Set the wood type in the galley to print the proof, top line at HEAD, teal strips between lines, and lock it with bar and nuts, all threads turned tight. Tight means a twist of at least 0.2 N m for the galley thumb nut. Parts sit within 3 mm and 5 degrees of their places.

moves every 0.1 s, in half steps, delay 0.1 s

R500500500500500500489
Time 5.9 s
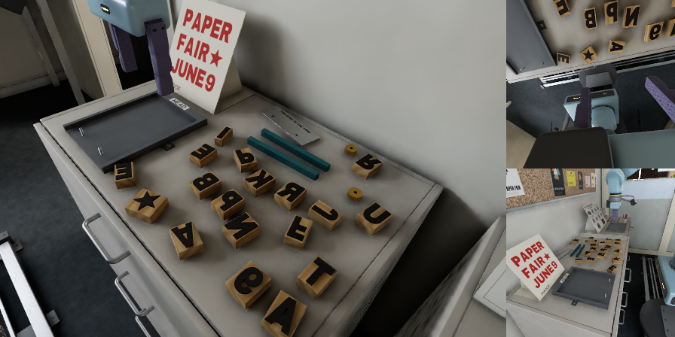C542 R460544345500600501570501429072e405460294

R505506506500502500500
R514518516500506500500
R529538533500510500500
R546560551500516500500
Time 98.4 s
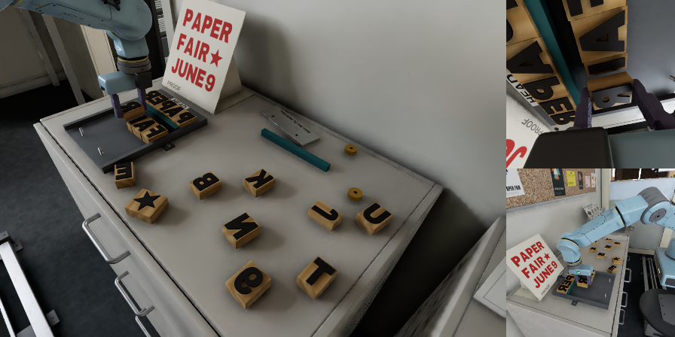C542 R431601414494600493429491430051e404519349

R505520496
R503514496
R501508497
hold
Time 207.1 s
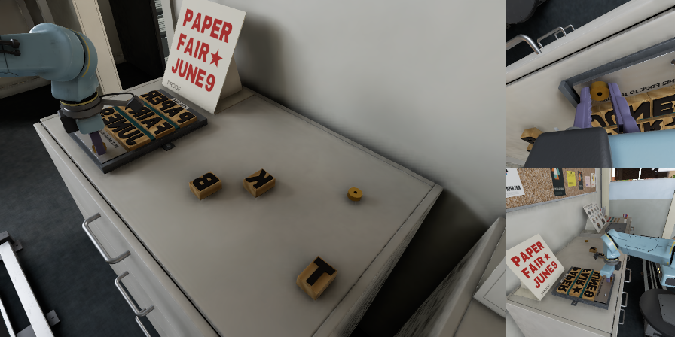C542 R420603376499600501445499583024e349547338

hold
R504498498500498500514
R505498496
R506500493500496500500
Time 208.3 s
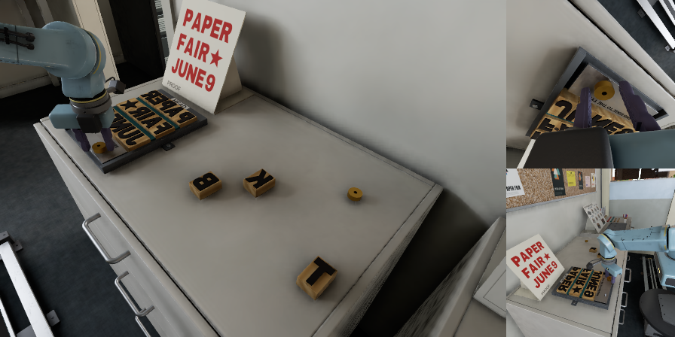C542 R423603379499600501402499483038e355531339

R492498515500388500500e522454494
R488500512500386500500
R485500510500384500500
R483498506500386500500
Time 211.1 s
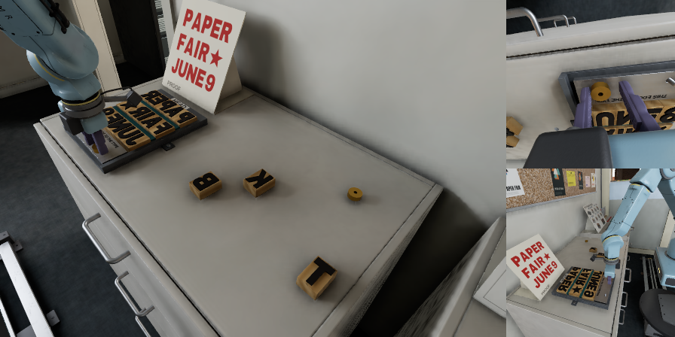C542 R421603376500600500423500564038e416486327

R498500501501502502480
hold
hold
hold
hold
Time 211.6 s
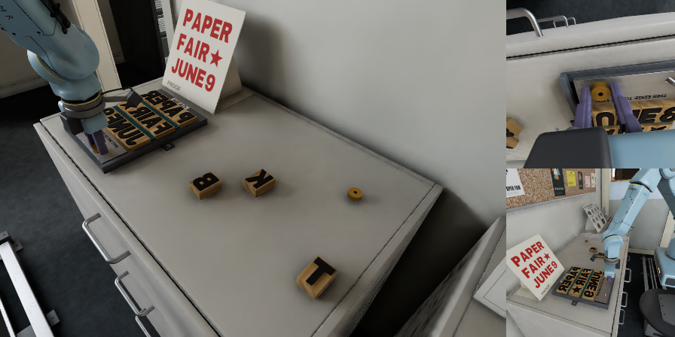C542 R421603376499600500424499564026e416486327

hold
R497500499500516500500
R496500497500544500490
R493500494500572500500
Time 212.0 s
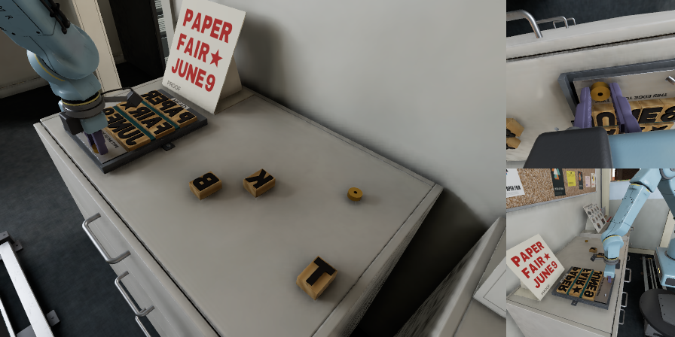C542 R421603376499600500427499568025e416486327

R491500495500596500500
R489500496500610500500
R488500499500614500500
R489500501500614500500e441508506
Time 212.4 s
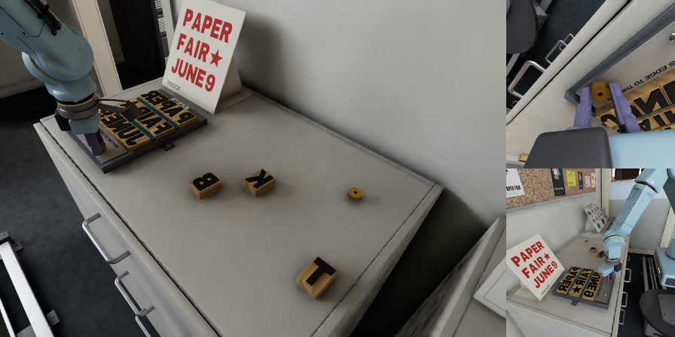C542 R419603375499600501485499599025e408486328

R490500502500616500500e436512506
R491500504498616501500e439516507
R492500506498614501500
R494500507498614501500
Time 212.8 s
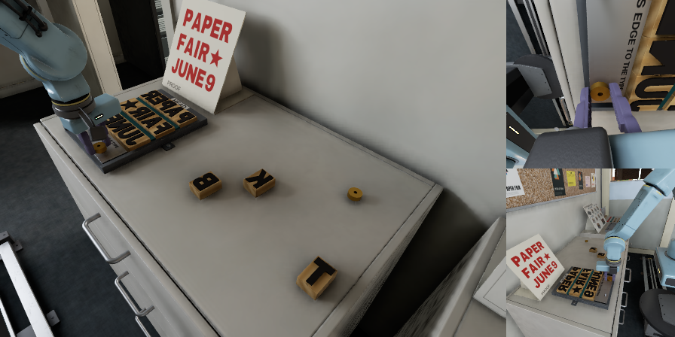C542 R416603376499600501566500575025e395489329

R497500508498614501500
R499500507497614499500e441532510
R502500508498614501500
R502500510498614501500e444538513
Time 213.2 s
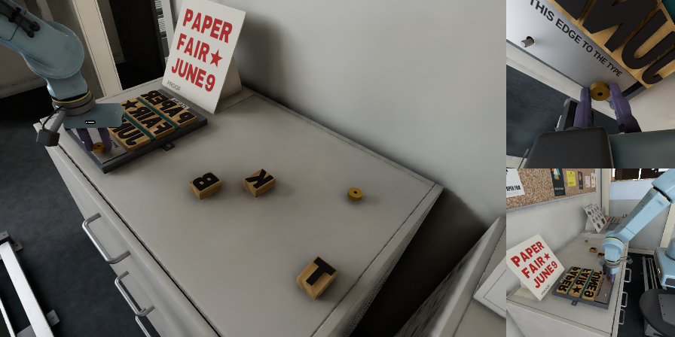C542 R416603378499600501600501499025e383494331

R505500511498616501500e447542514
R507500510500616500500e453544513
R510500506500612500500e459544513
R512500506500612500500e461546512
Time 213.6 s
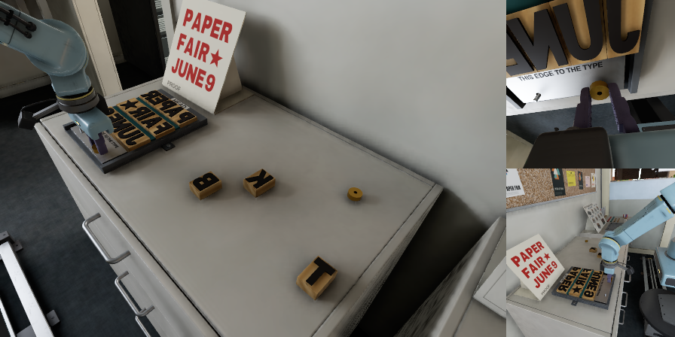C542 R417603381499600501563501423024e372503333

R512500503500616500500e462550514
R513500500500616500500e466550512
R513500498500614500500e470550512
R513500494500612500500e471548509
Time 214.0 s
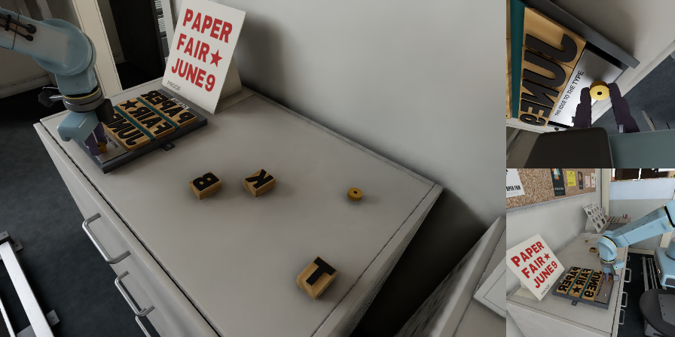C542 R419603381499600501494501400024e364513336

R512500492500616500500e471552509
R509500491500616500500e473554508
R508500489500614500500e474552506
R506500488500612500500e476552505
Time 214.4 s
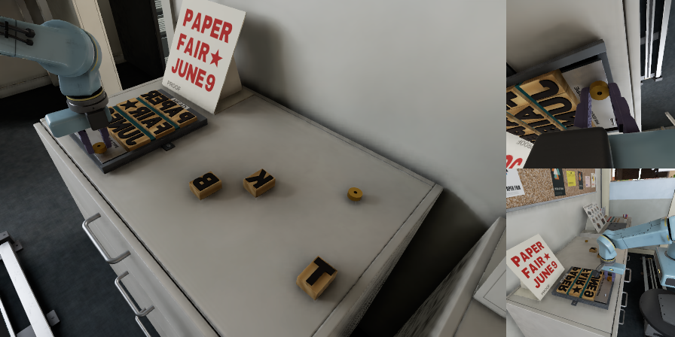C542 R421603380499600501414500449024e358524338

R503500488500612500500e478554504
R500500487500616500500e477556502
R497500488500616500500e478556500
R495500489500604500500e485550501
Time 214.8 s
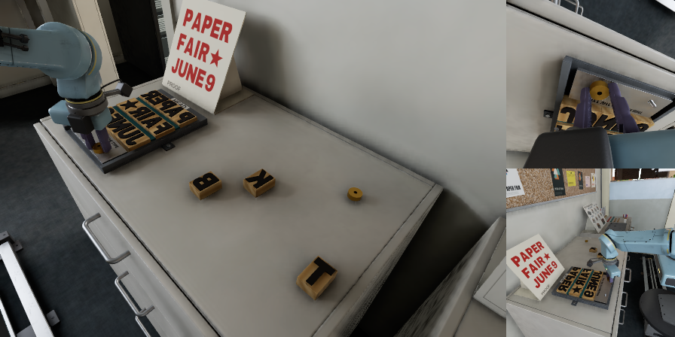C542 R422603378499600501402499521024e352536338

R496500491500586500500e487546500
R497500495500558500500e494530501
R498500496500526500500
hold
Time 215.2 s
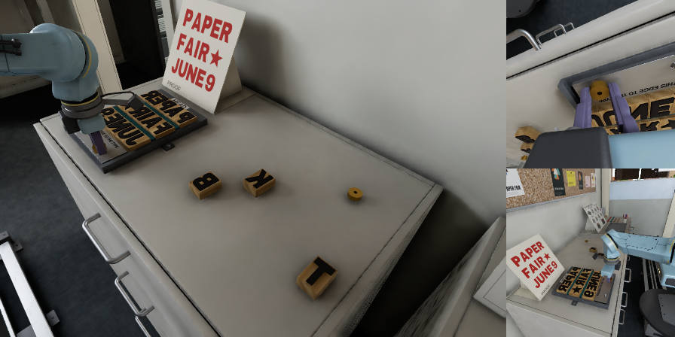C542 R421603376499600501443499582024e349545338

hold
R505500496500500500514
R507500492500494500500
R511500495500470500500
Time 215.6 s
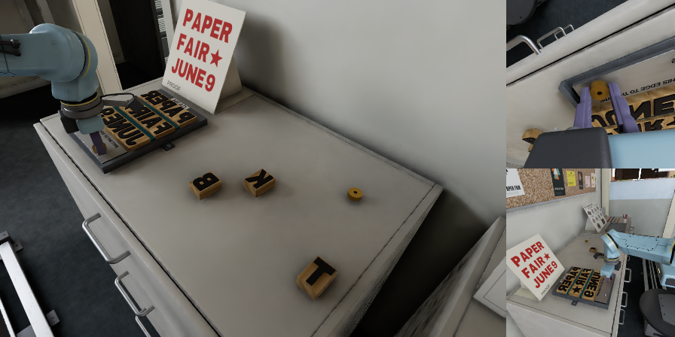C542 R421603376499600501445499584025e349545338

R508500503500442500500
R509500509500414500500
R509500514500394500500
R506500517500386500500e526450503
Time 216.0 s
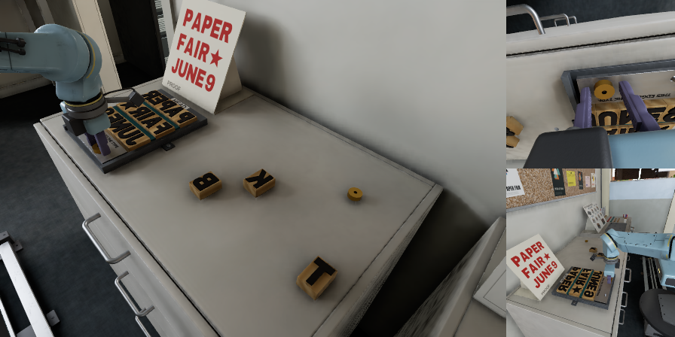C542 R422603376499600501423499564038e352539339

R501500517500388500500
R497500517500386500500
R494498516500386500500
R492498515500386500500e524452495
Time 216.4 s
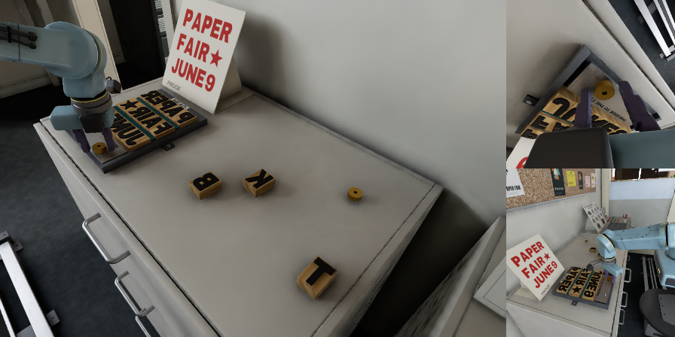C542 R423603379499600501401499484038e358527339

R489500514500388500500e522458494
R485500511500384500500e524454491
R485498505500386500500e525452488
R481498502500384500500
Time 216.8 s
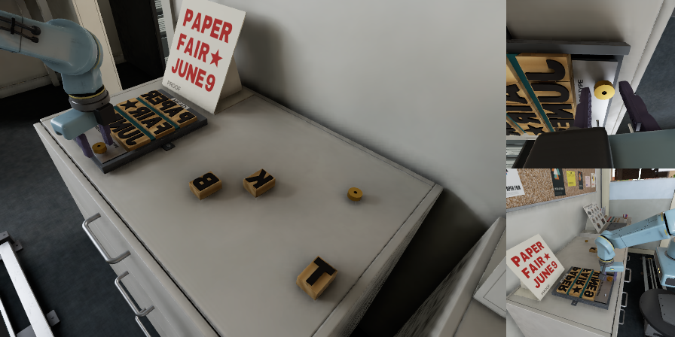C542 R421603382499600501448500415038e363517338

R482500500500386500500
R485500496500386500500
R482500491500386500500e531456485
R485500487500388500500e531460485
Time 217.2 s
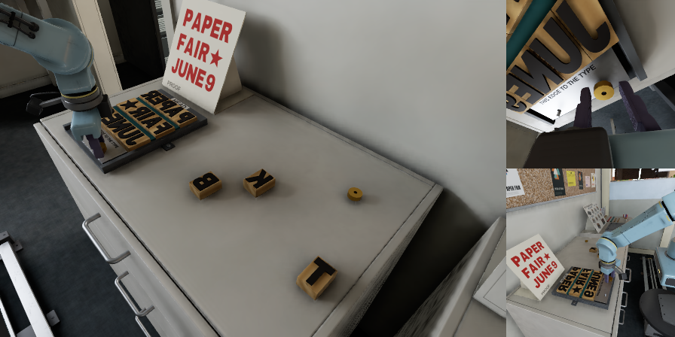C542 R417603383499600500532501405038e371506335

R489500485502384499500e539458484
R493498486502386499500
R494500483499388498500
R500500482499386498500
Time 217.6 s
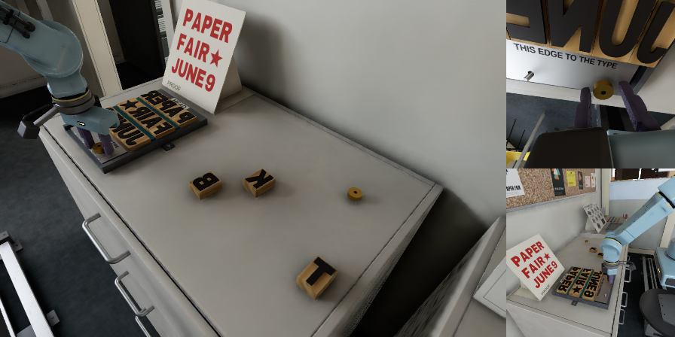C542 R414603379499600501596501473038e379497331

R504500480500384500500e555468490
R506500484500388500500e553474490
R508500485500388500500e556478491
R515500489500386500500e560480491
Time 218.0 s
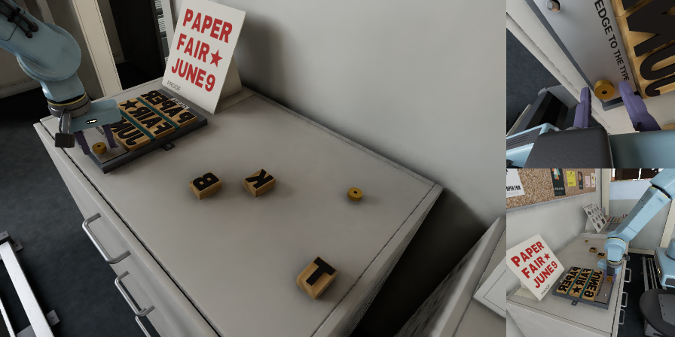C542 R415603375500600500584500555038e391490329

R515500490500388500500e559484494
R515500495500388500500e557488495
R517500499500386500500e557492495
R517500503500386500500e557498495
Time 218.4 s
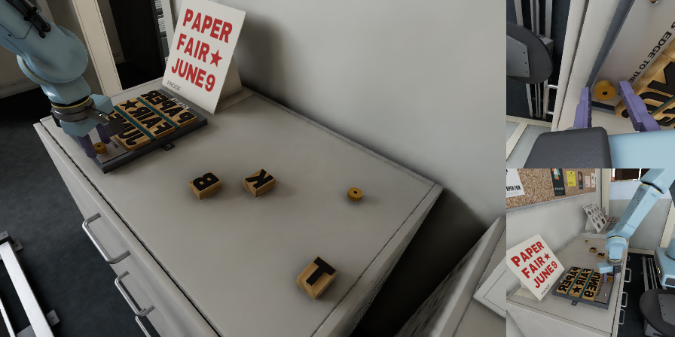C542 R418603373500600500513500599038e403486328

R515500508500388500500e554500497
R508500512500406500500e542502500
R502500510500428500500e529504502
R501500506501460502500e516502501
